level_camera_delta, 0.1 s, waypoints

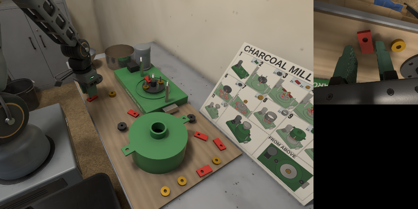R -278 464 591, 1 100 1, -81 0 58, 32. Base. Camera 521, 0 67 74, 100 -1 0

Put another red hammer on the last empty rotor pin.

R499500500500500501500 B500500500
